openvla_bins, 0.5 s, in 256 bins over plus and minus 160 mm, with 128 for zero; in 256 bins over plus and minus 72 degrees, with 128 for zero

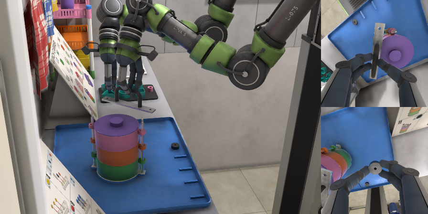R -165 -74 1374, -2 89 45, -1 -45 89, 16, tips 0 -17 145, 12 18 146, -12 15 146. L -87 -55 1224, 1 86 51, -45 46 -76, 7, tips 0 13 145, 12 -11 146, -12 -11 146. Base. Camera 761, 2 -89 -45

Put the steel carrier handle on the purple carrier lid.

128 128 128 128 128 128 3 128 128 128 128 127 127 128 128 128 113 141 105 130 114 121 0 128 128 128 128 128 128 128 128 128 128 128 128
